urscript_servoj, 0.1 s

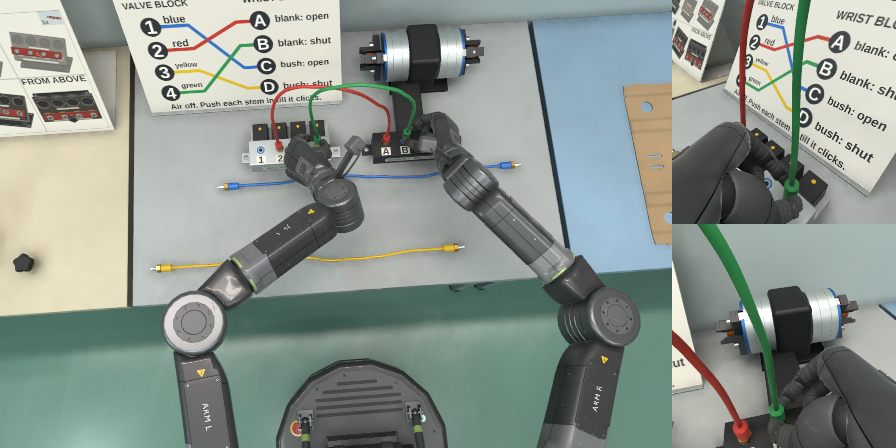R joints 83 31 -76 74 48 -51 92, 719 -120 935, 29 56 -78, 88 -47 -1, 2, tips 14 35 123, 16 60 125, 7 45 62, -10 43 55, -22 42 51. L joints 96 12 -100 69 39 -76 143, 718 67 933, 58 -26 -77, -47 -88 -5, 3, tips 16 -34 124, 16 -58 126, 7 -45 62, -10 -43 56, -22 -42 51. Torso joints 238. Base. Camera 322 61 1949, 22 -2 -98, -7 -100 0
servoj([1.4528, 0.5358, -1.3188, 1.2886, 0.8462, -0.8961, 1.6144]) # right
rq_move(250) # right
set_thumb([0.014, 0.035, 0.123]) # right
set_index([0.016, 0.060, 0.125]) # right
set_middle([0.007, 0.045, 0.062]) # right
set_ring([-0.010, 0.043, 0.055]) # right
set_little([-0.022, 0.042, 0.051]) # right
servoj([1.6788, 0.2047, -1.7503, 1.1961, 0.6837, -1.3320, 2.4973]) # left
rq_move(248) # left
set_thumb([0.016, -0.034, 0.124]) # left
set_index([0.016, -0.058, 0.126]) # left
set_middle([0.007, -0.045, 0.062]) # left
set_ring([-0.010, -0.043, 0.056]) # left
set_little([-0.022, -0.042, 0.051]) # left
set_torso([0.238])
set_base([0.000, 0.000, 0.0000])

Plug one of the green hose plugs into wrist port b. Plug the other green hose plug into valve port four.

servoj([1.4462, 0.5336, -1.3193, 1.2856, 0.8411, -0.8913, 1.6157]) # right
rq_move(255) # right
set_thumb([0.016, 0.047, 0.119]) # right
set_index([0.017, 0.049, 0.121]) # right
set_ring([-0.011, 0.043, 0.055]) # right
set_little([-0.021, 0.041, 0.051]) # right
servoj([1.6737, 0.2049, -1.7517, 1.1953, 0.6783, -1.3298, 2.5005]) # left
rq_move(255) # left
set_thumb([0.018, -0.049, 0.119]) # left
set_index([0.018, -0.043, 0.120]) # left
set_ring([-0.010, -0.043, 0.055]) # left
set_base([0.000, 0.000, -0.0003])
